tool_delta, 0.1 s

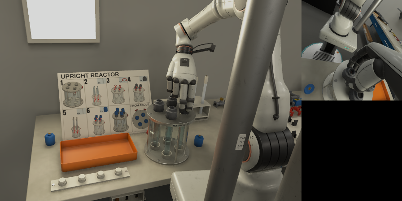R 163 415 873, 2 100 -1, -11 0 -99, 32, tips 20 40 176, 34 93 178, 8 92 177, -14 60 80, -31 59 72. Base. Camera 642, 3 42 91, 100 -7 0

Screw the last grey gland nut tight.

R502499502501498511485t505529491i497485496m500487496r500501500l501500500 B500500500
